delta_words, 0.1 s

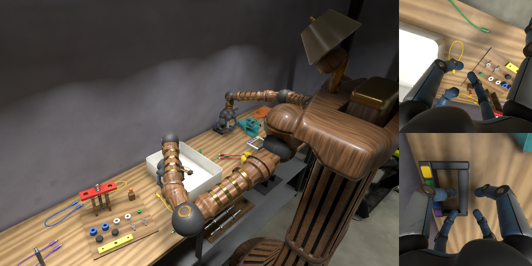R 274 1129 1833, 0 100 -1, -1 -1 -100, 65, tips 0 -42 179, 43 0 179, 0 42 179, -43 0 179. L -95 972 992, 0 100 0, 30 0 -95, 162, tips 0 147 155, 20 0 178, 0 -34 132, -20 0 179. Base. Camera 1170, 3 54 84, 100 -5 0

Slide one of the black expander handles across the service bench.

R left 3 down 17 near 1 tipaway 0 open 1t500500500i500500500m500500500r500500500 L right 1t500501499i500500500m500500500r500500500 B500500500
